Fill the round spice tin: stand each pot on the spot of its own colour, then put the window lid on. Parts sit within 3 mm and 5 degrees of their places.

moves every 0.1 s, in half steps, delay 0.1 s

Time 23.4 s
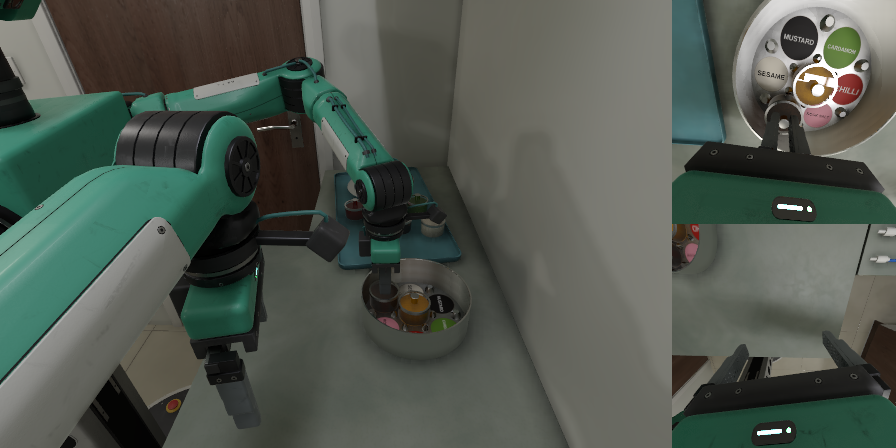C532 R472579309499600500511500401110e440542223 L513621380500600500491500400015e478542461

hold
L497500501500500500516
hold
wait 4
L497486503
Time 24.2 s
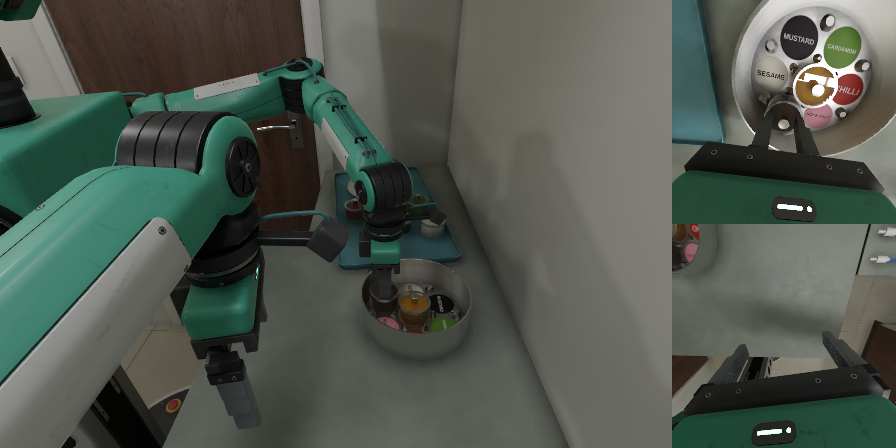C532 R472579309499600500511500401110e440542223 L513622379500600500491500400031e478542461

L497464503
L506444513
L519430533
L535438559e484474535
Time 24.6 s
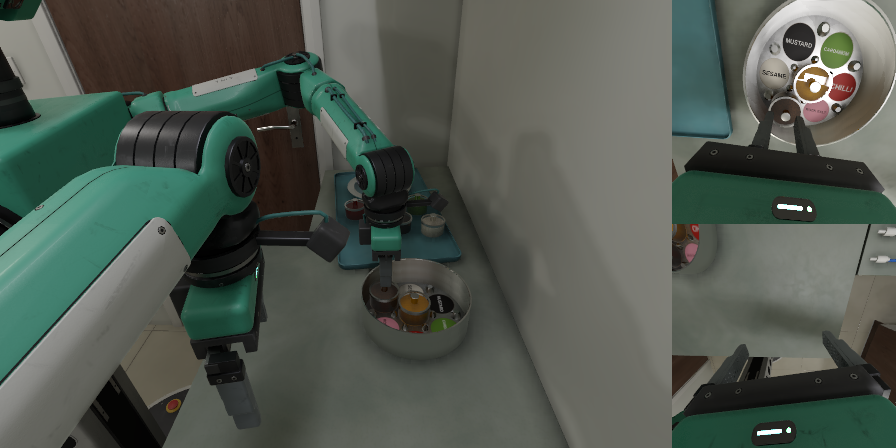C532 R472579309499600500511500401110e440542223 L514614381500600500491500400031e477539463

L548464581e483488543
L555488595e484504545
L556500597e486510542
L557502595e485512537
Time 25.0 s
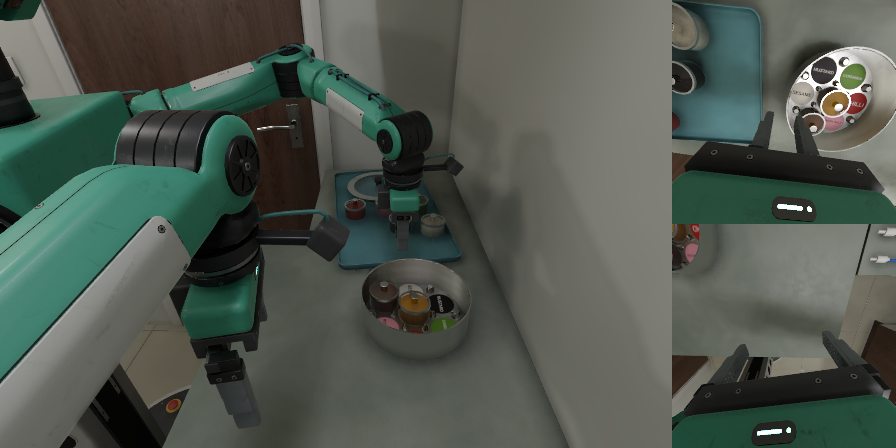C532 R472579309499600500511500401110e440542223 L525607398500600500491500400031e474536472

L558500594e488514530
L557500595e491512524
L557500595
L554504592
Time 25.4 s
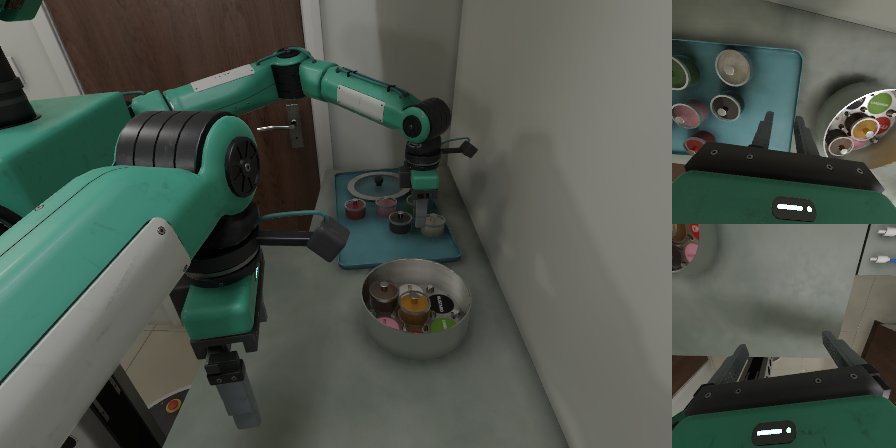C532 R472579309499600500511500401110e440542223 L538608418500600500491500400031e471538479

L550512586
L541518572
L530524550
L518524531
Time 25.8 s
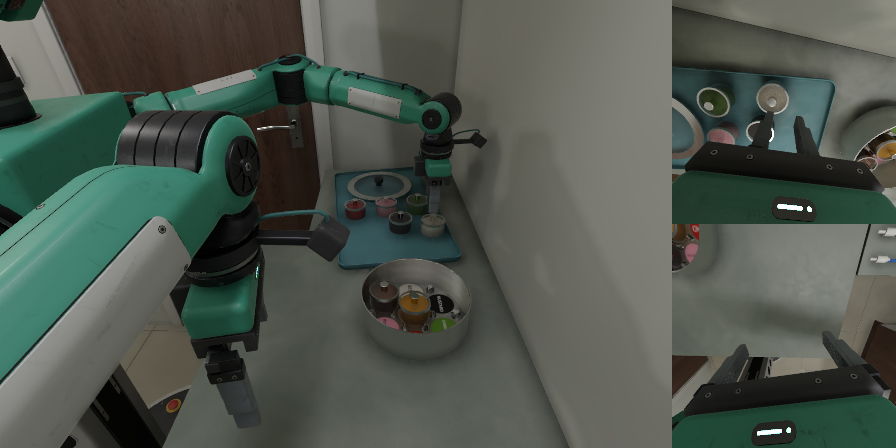C532 R472579309499600500511500401110e440542223 L548611434500600500491500400031e470542482

L508524518
L503518510
L500514504
L499508502
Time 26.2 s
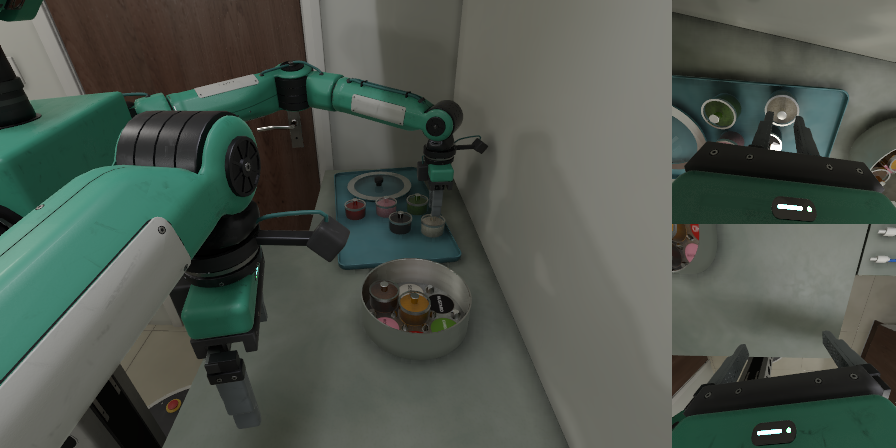C532 R472579309499600500511500401110e440542223 L551616437500600500491500400031e470546482

hold
hold
hold
L497508503e505502493
L498520506e505508493
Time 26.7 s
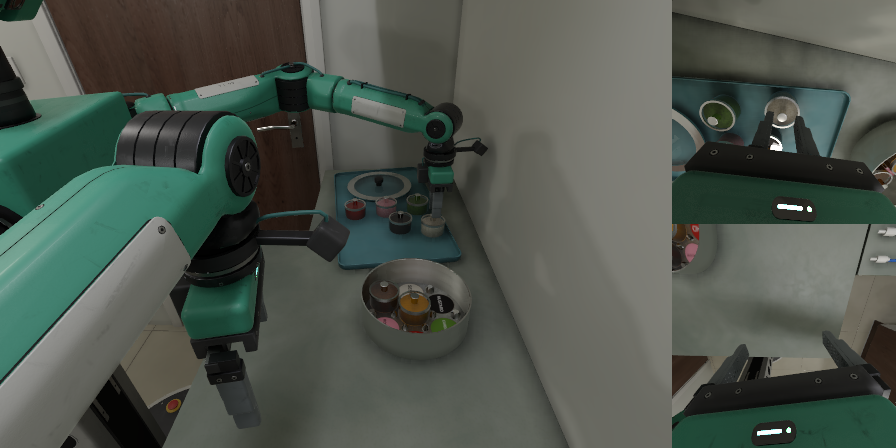C532 R472579309499600500511500401110e440542223 L551617437500600500491500400031e470546482

L498522506
L497516503
L497506501
hold
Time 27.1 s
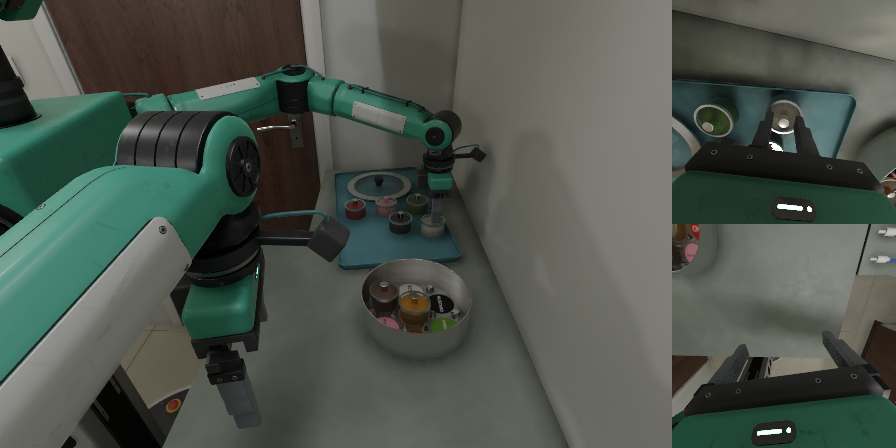C532 R472579309499600500511500401110e440542223 L551621438500600500491500400031e471548482

hold
L497498501500500500469
hold
hold
hold
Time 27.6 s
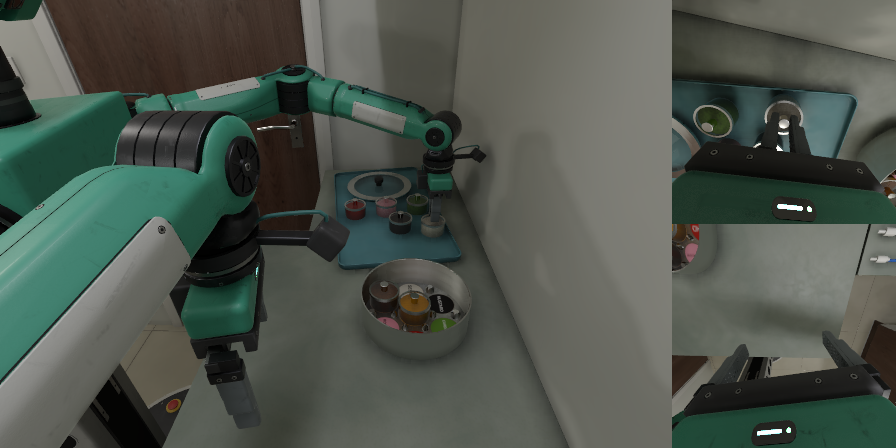C532 R472579309499600500511500401110e440542223 L551621438500600500491500400015e471548482

L497496501
L497482501
L495466496
L485450473
L474442447
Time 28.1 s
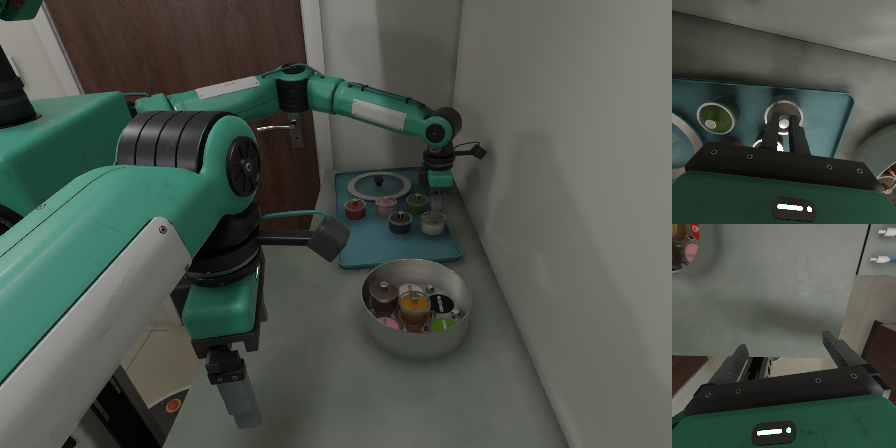C532 R472579309499600500511500401110e440542223 L551618438500600500491500400015e470546482

L465444424e506466479
L460452411e509466471
L457458408e511470468
L457460408
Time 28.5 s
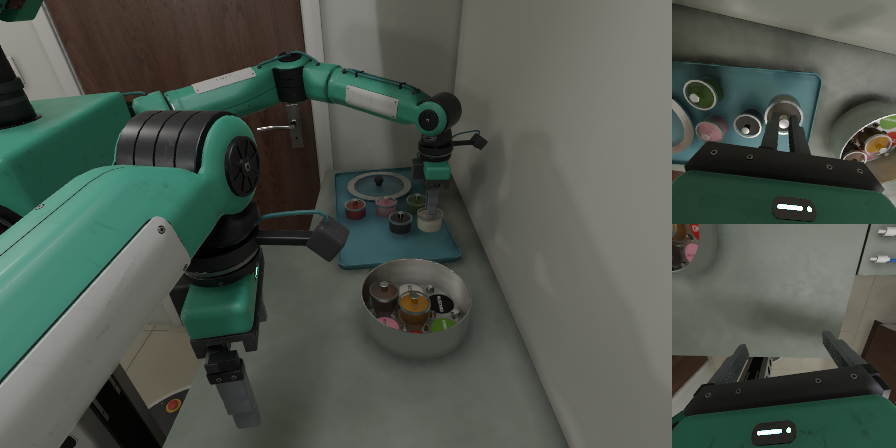C532 R472579309499600500511500401110e440542223 L544607423500600500491500400015e471539479

L457464408
L455472405
L456480410e516488455
L460488416e514488454
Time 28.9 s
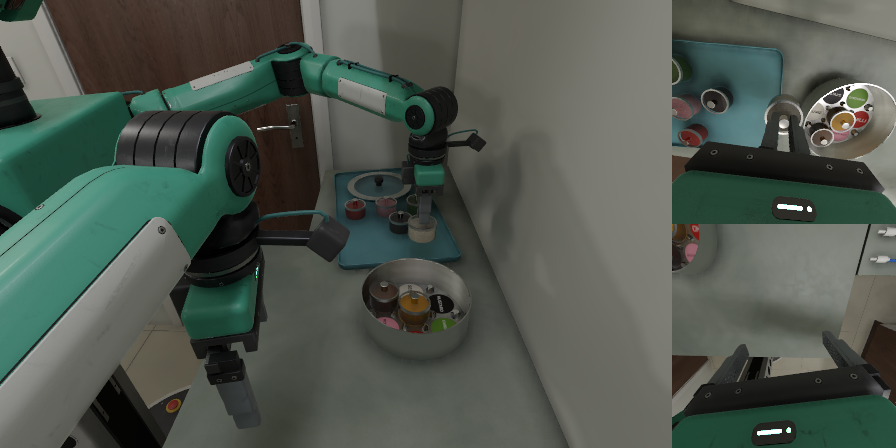C532 R472579309499600500511500401110e440542223 L535600403500600501491501400015e473535471

L468498434e512492459
L478504453
L484508470
L488510482
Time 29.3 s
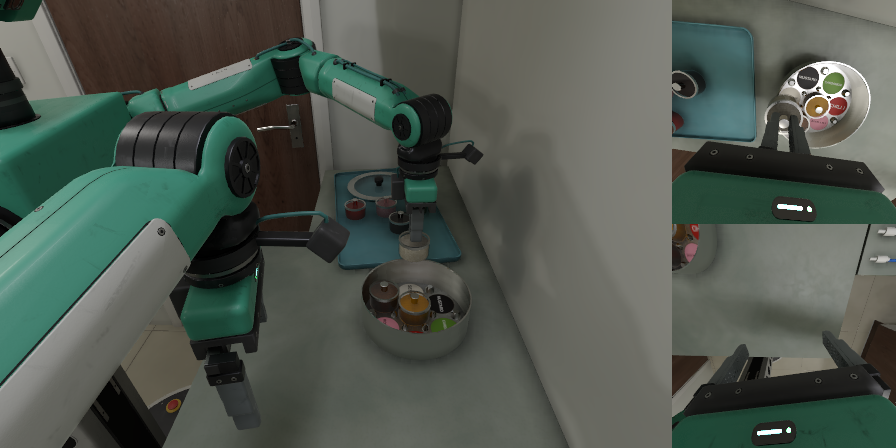C532 R472579309499600500511500401110e440542223 L528600388500600501491501400015e476532463

L492510493
L496508499
L498504499
L497500501
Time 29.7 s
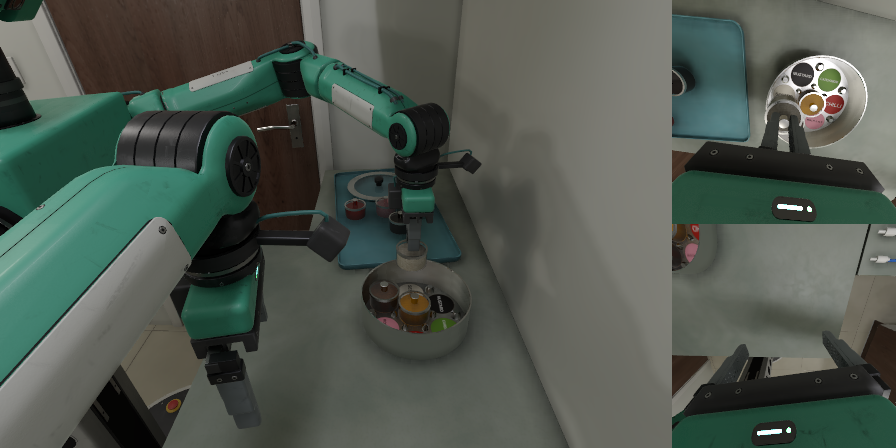C532 R472579309499600500511500401110e440542223 L527602386500600500491500400015e476534462

hold
hold
L499512504
L500530504
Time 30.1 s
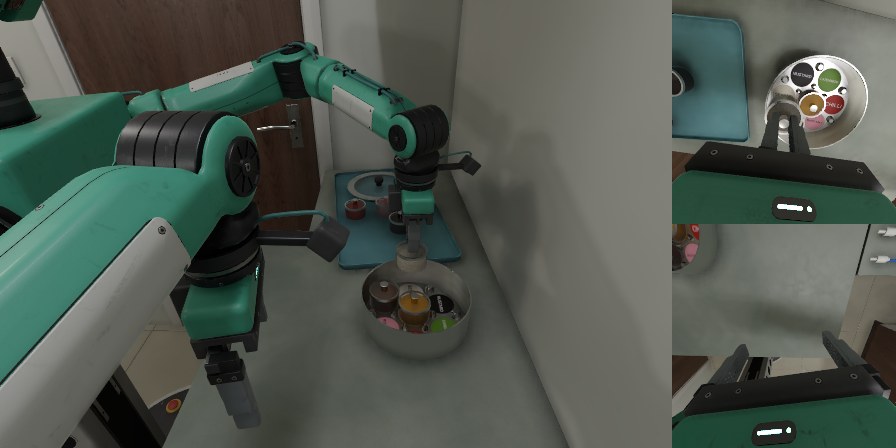C532 R472579309499600500511500401110e440542223 L527603385500600500491500400015e476534462

L501550503
L499560502
L499556502e507532492
L497546501e505522493
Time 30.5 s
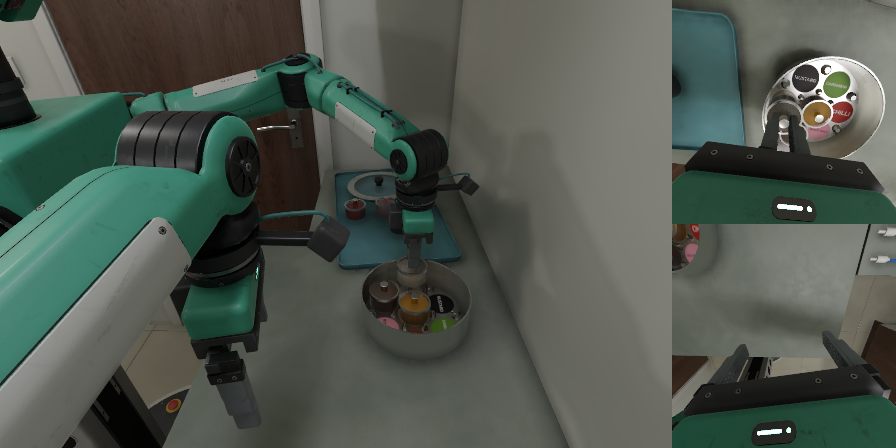C532 R472579309499600500511500401110e440542223 L527614386500600500491500400015e477539462

L497530501
L496522500
L497514503
L499508504
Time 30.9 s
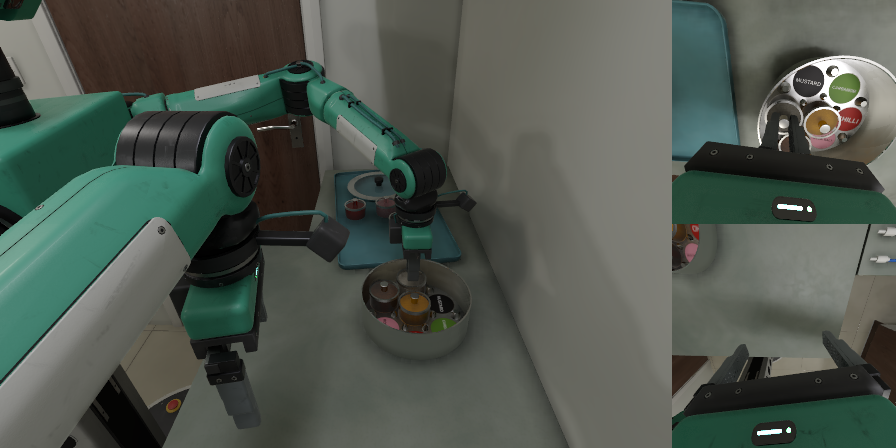C532 R472579309499600500511500401110e440542223 L527620386500600500491500400015e478543461

L499502502
L497500501
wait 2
L497500501500502500517
hold
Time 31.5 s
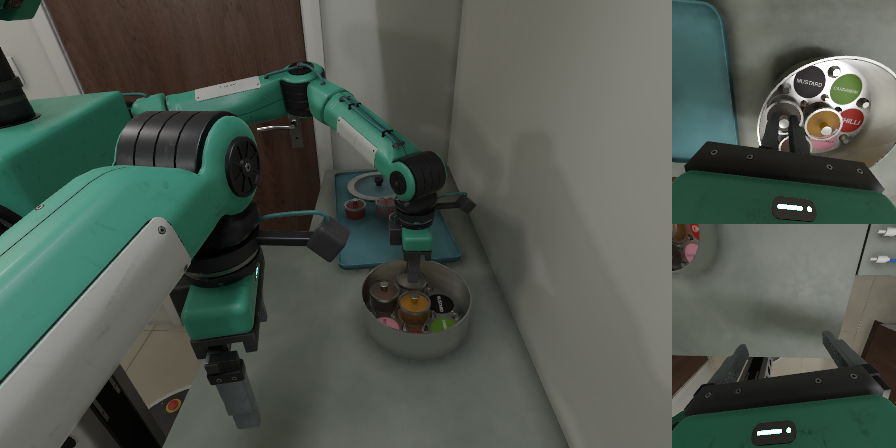C532 R472579309499600500511500401110e440542223 L528621386500600500491500400015e478544461

L497500501500500500500
hold
L497486501
L497464501
L498442516
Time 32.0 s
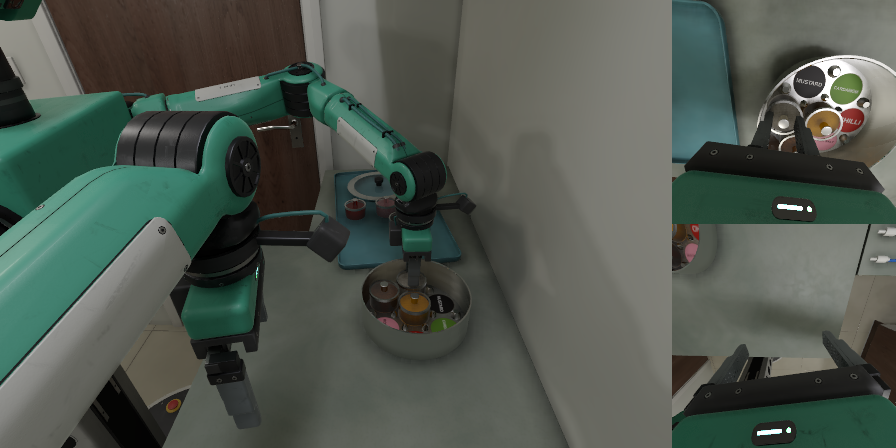C532 R472579309499600500511500401110e440542223 L527621386500600500490500400032e478544461

L500428543e485462533
L501440574e477466553
L503466598e470482570
L504490611e468500576
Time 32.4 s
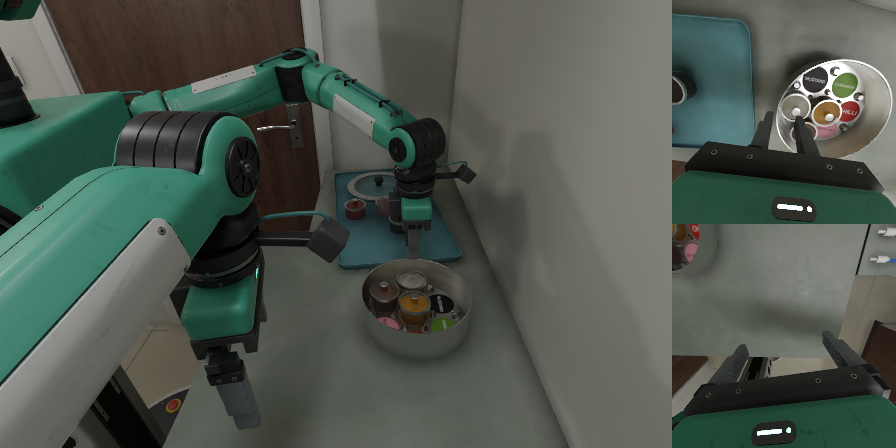C532 R472579309499600500511500401110e440542223 L528608394500600500490500400032e475536468

L506498616e467504573
L505502614e464504570
L503502613
L502504610
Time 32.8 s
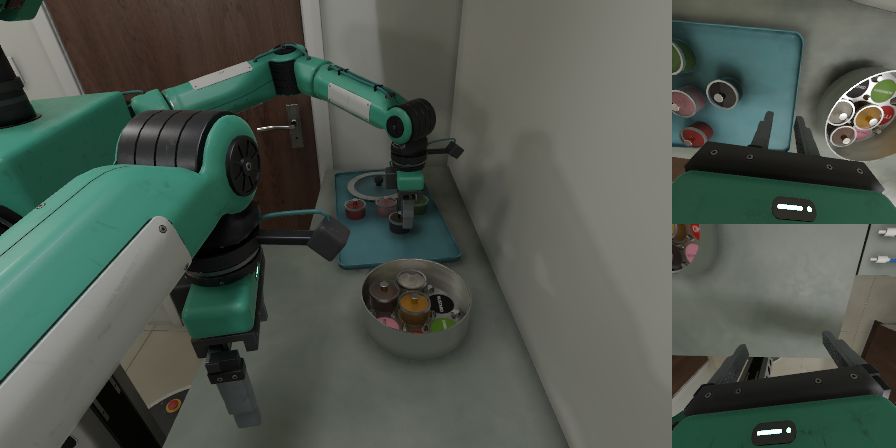C532 R472579309499600500511500401110e440542223 L530607417500600500490500400032e468536484

L502512604
L503520587
L501526563e484514524
L500526539e490510513
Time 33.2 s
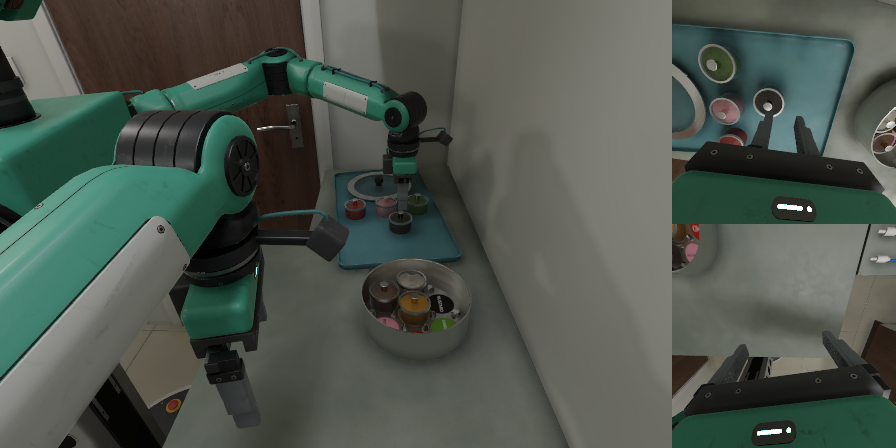C532 R472579309499600500511500401110e440542223 L531610438500600500490500400032e460539497

L498522521e499508504
L498518510
L499514504
L499508502
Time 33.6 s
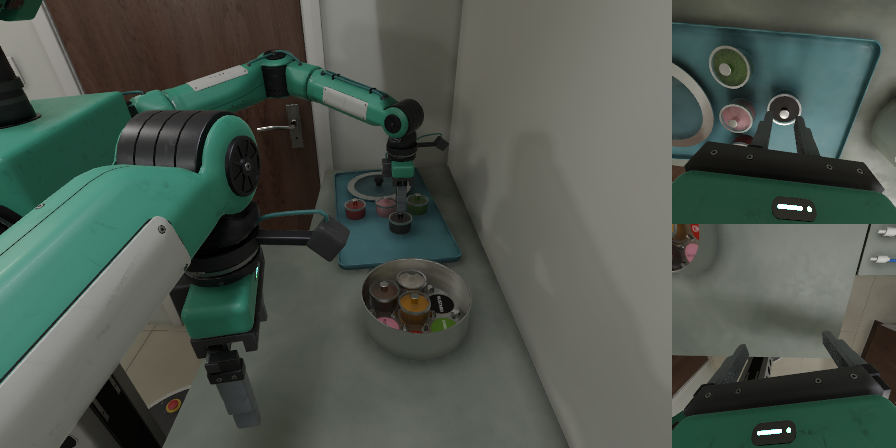C532 R472579309499600500511500401110e440542223 L531615444500600500490500400032e459541499

hold
L497500501
hold
hold
L498510499
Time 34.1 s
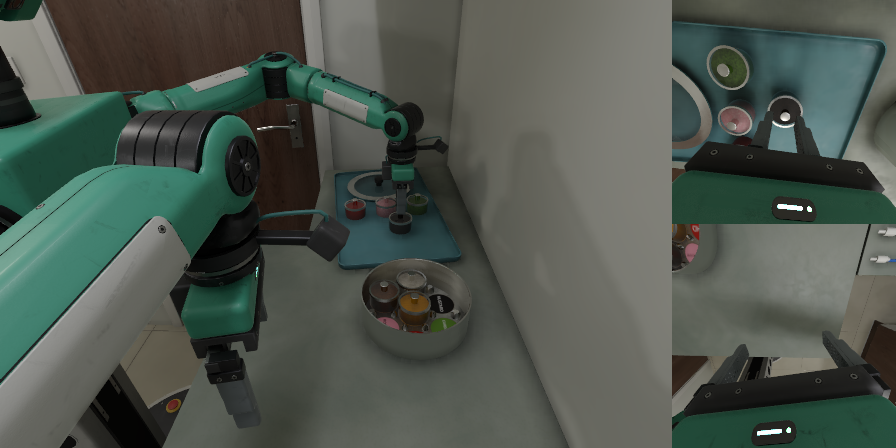C532 R472579309499600500511500401110e440542223 L531617444500600500490500400032e459542499

L499522497
L499524497
L500514500
L497506501
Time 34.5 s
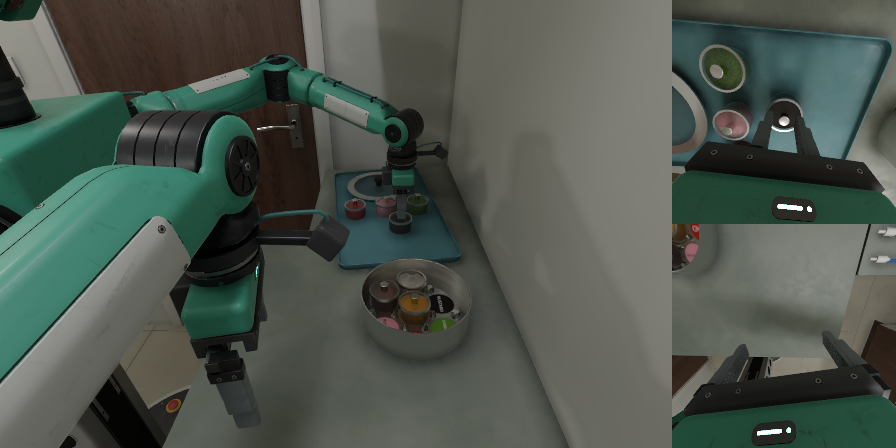C532 R472579309499600500511500401110e440542223 L531620444500600500490500400032e459544498

hold
L497498501500500500469
hold
L498498499
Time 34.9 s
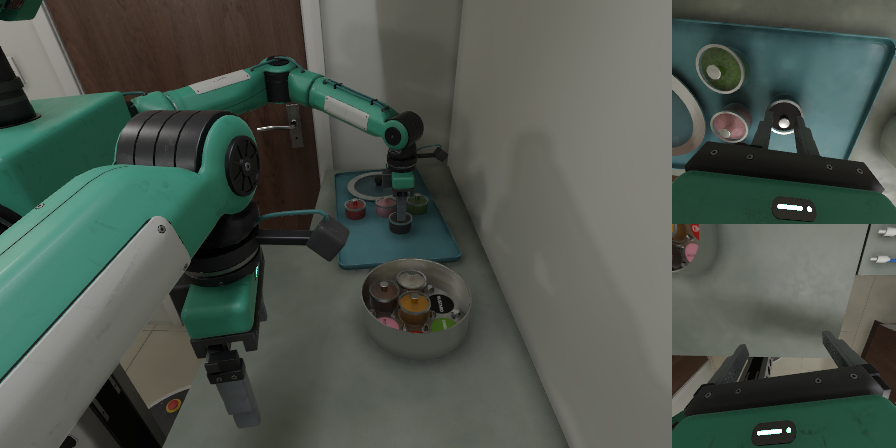C532 R472579309499600500511500401110e440542223 L531621444500600500490500400022e460544498

hold
L498496499
L497484501
L500468496
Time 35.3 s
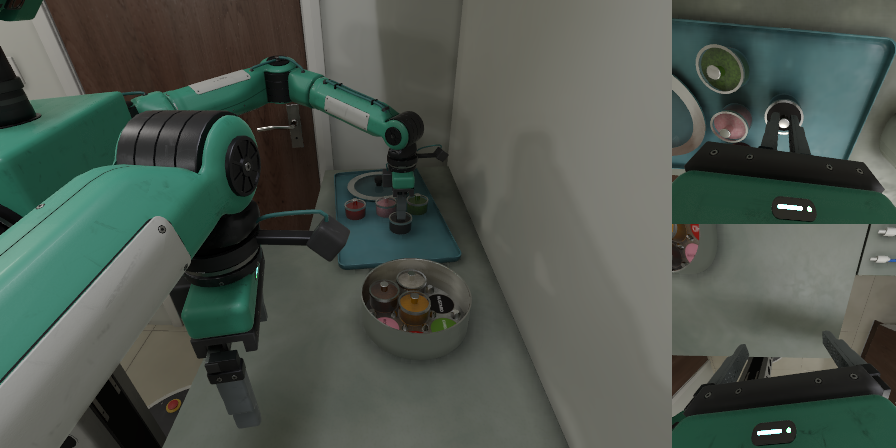C532 R472579309499600500511500401110e440542223 L531621443500600500490500400015e460544498

L503452471
L506444442
L508446419e533472449
L511456406e541476434
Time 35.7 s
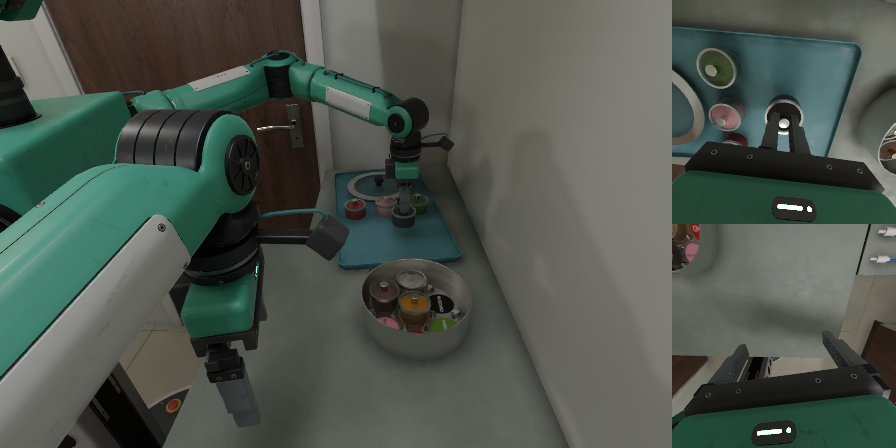C532 R472579309499600500511500401110e440542223 L532611436500600500490500400015e462541495

L512460399e541480428
L512462399e540488425
L512466399e536488424
L512470399e534488419
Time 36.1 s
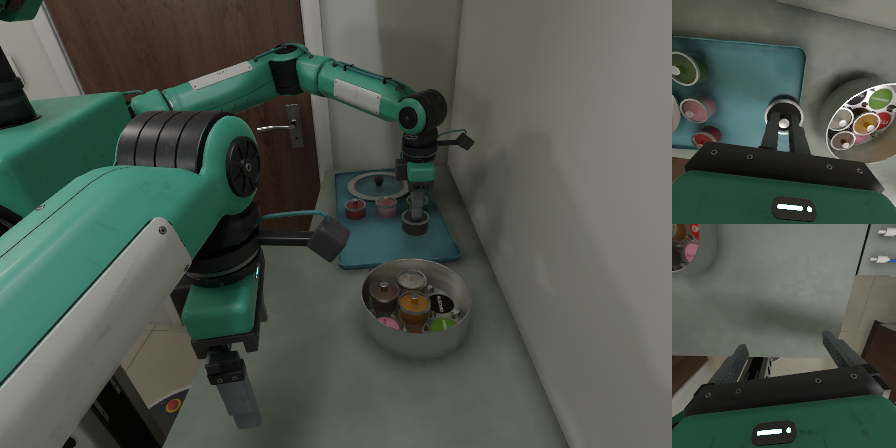C532 R472579309499600500511500401110e440542223 L535603414500600501490500400015e469536481

L510474397
L510482399
L510492403
L510498414e522508416
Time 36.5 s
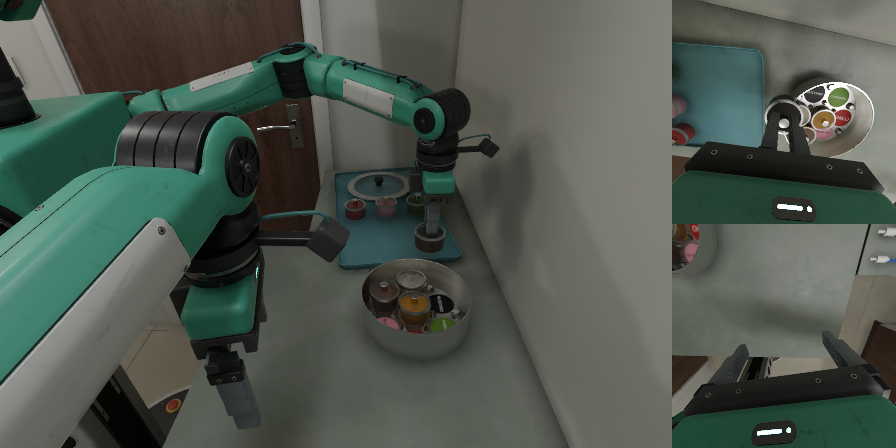C532 R472579309499600500511500401110e440542223 L538599392499600501490501400015e476534463

L507504434e516508431
L504506452e509506450
L502508468e507514466
L501508481e505512476
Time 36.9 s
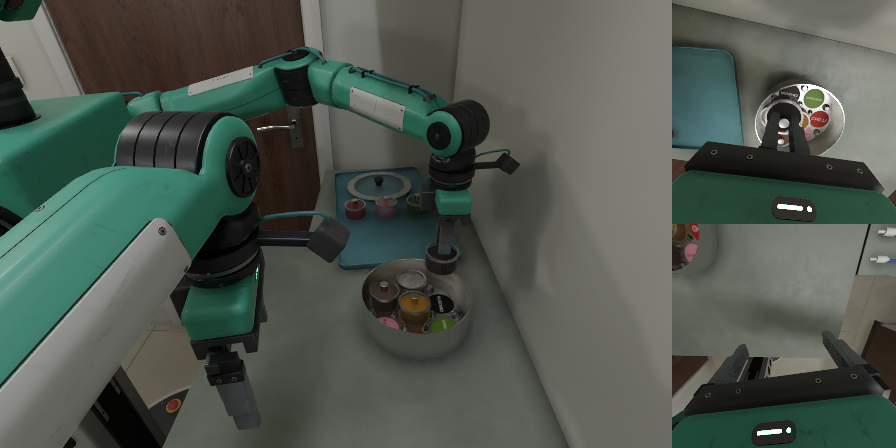C532 R472579309499600500511500401110e440542223 L540600379500600501490501400015e479535449

L498508489
L498506495
hold
hold
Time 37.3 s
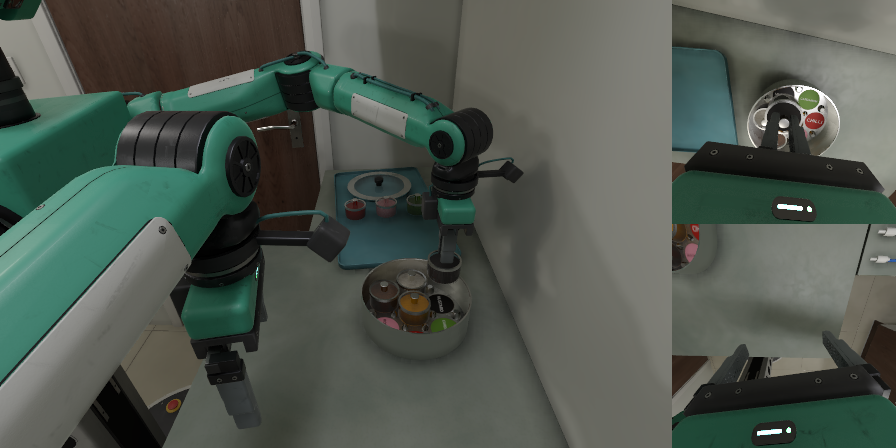C532 R472579309499600500511500401110e440542223 L540602376500600500490500400015e480537446

hold
hold
L499512504
L500530506
L500552506
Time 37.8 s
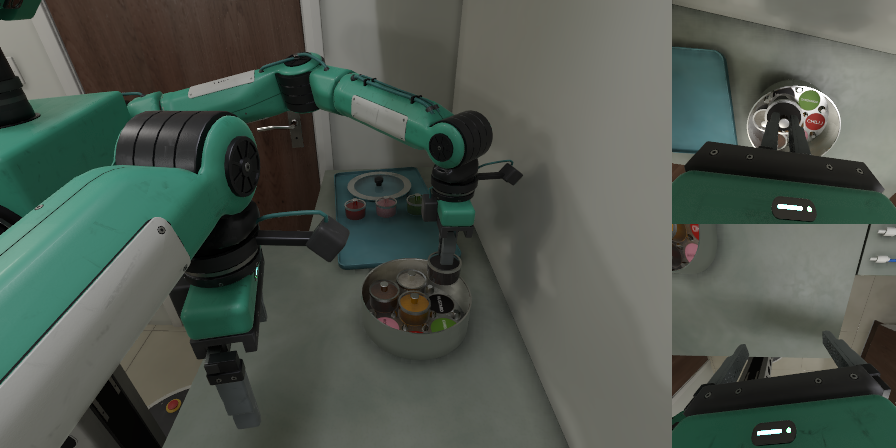C532 R472579309499600500511500401110e440542223 L540604376500600501490500400015e480537446

L499562504
L497556501
L497544501e504526491
L497530501e501514492
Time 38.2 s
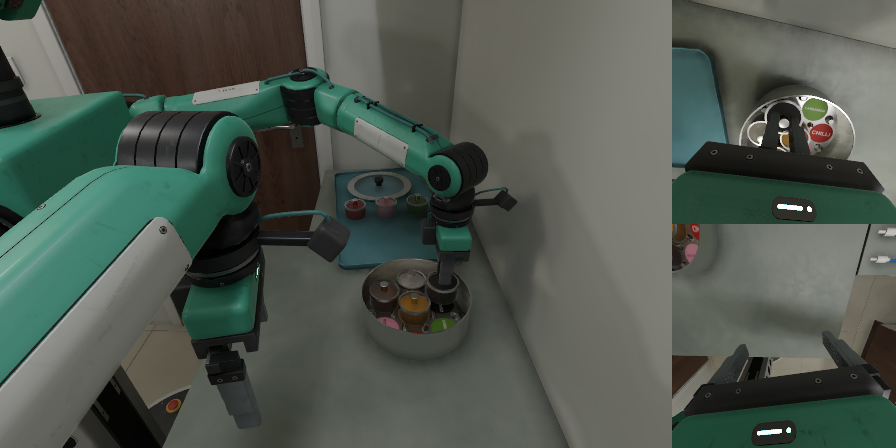C532 R472579309499600500511500401110e440542223 L540616377500600500490500400015e481544446

L497522501
L497512501
L497508503
hold
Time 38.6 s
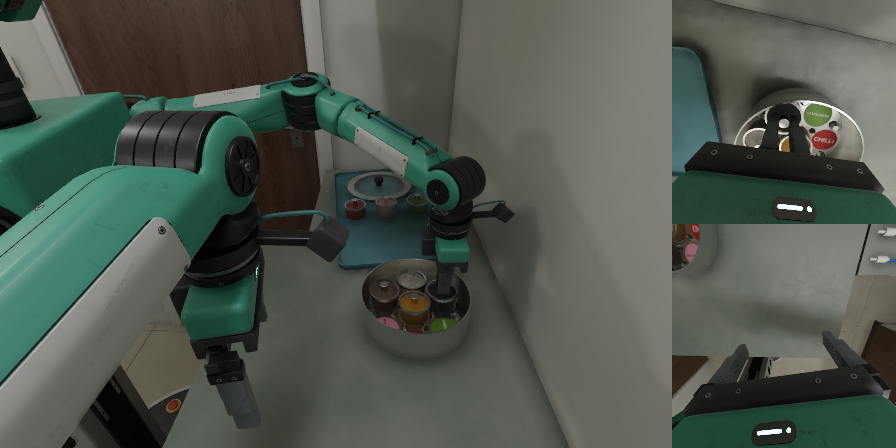C532 R472579309499600500511500401110e440542223 L540621377500600500490500400015e481547446

L497500501
hold
hold
L497502501500500500516
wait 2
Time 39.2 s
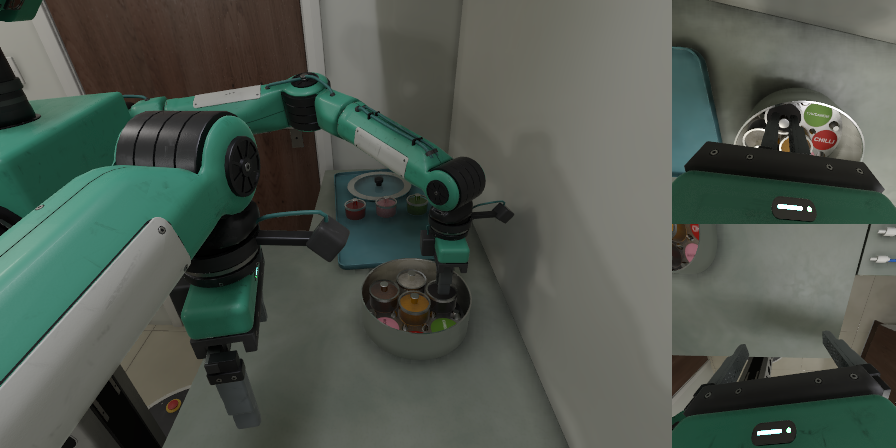C532 R472579309499600500511500401110e440542223 L540621377500600500490500400016e481547446

hold
L497484503
L497464503
L497442514
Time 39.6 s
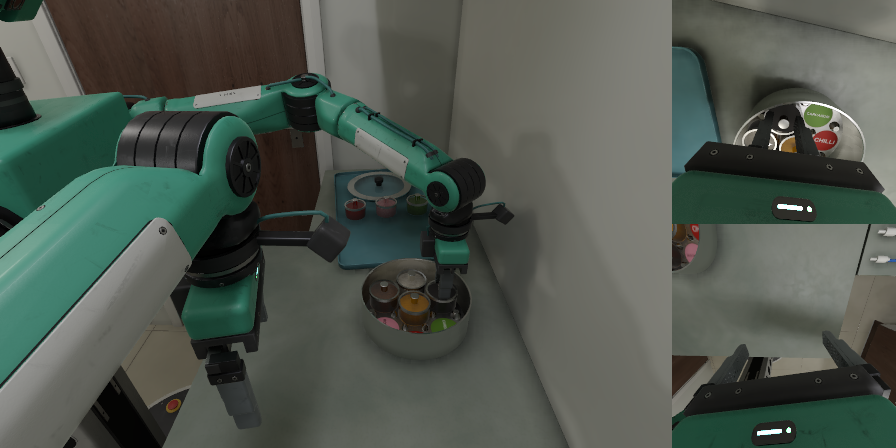C532 R472579309499600500511500401110e440542223 L540621377500600501490501400031e481547446

L492428536
L487438566e486462559
L482464590e480472578
L481486604e477488587
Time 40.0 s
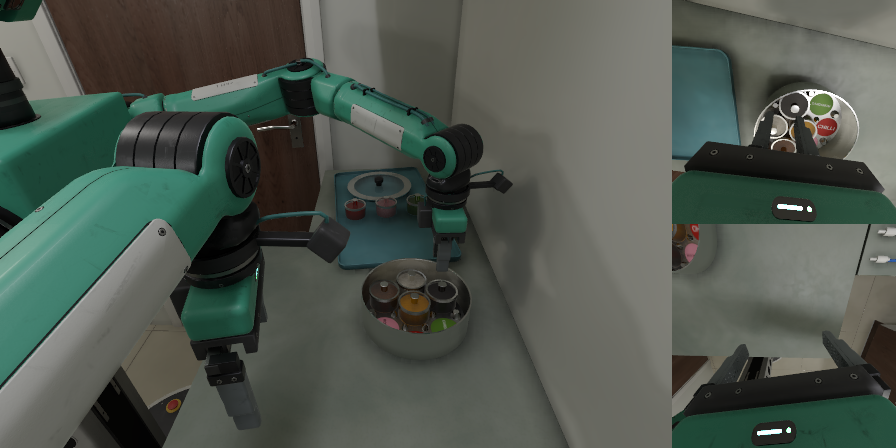C532 R472579309499600500511500401110e440542223 L539609384500600501490501400031e479540454

L479498610e471492590
L479500610
L479498608
L479498608
